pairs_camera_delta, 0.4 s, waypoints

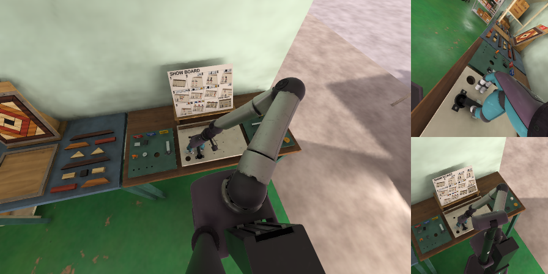R -55 84 891, -1 51 86, -98 15 -10, 41, tips 15 19 124, 24 75 125, 6 74 125, -10 41 60, -22 40 54. Base. Head -12 60. Camera 1752, 0 -50 -87

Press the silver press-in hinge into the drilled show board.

position x=-165 y=-25 z=+11 rotation rx=+0.7 ry=-0.3 rz=-1.2 grip=+1 thumb thumb_x=+0 thumb_y=+0 thumb_z=+0 index index_x=+0 index_y=+1 index_z=+0 middle middle_x=+0 middle_y=+1 middle_z=+0 ring ring_x=+0 ring_y=-1 ring_z=+6 little little_x=+1 little_y=-1 little_z=+5 | base forward=+0 left=+0 turn_left=+0.0
